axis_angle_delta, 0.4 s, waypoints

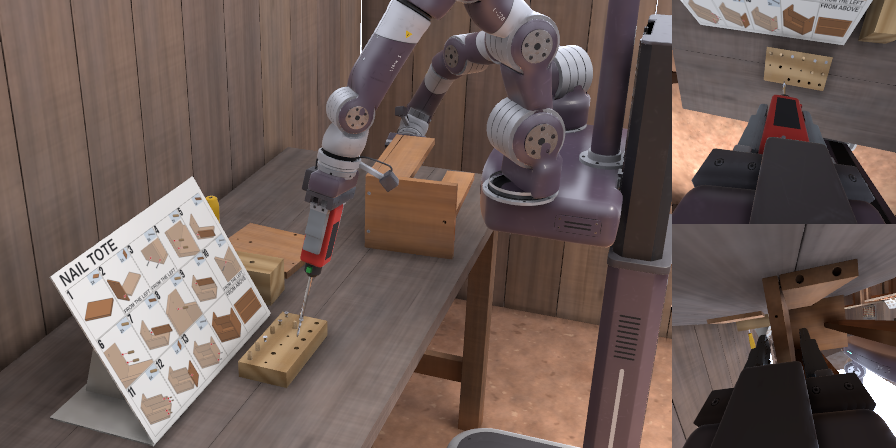R 432 -291 837, -5 92 -38, -100 -6 -1, 43. L 346 415 997, 18 15 -97, -4 -99 -16, 46. Base. Camera -168 1684 1663, 32 -85 -42, -93 -36 0

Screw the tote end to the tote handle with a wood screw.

right position: -0.4 -4.0 1.6; rotation: 0.13 0.97 -0.19 4.5
left position: 0.3 1.3 -1.0; rotation: 0.57 -0.81 -0.09 22.7; gripper: 3.6
base: 0.0 0.0 0.0
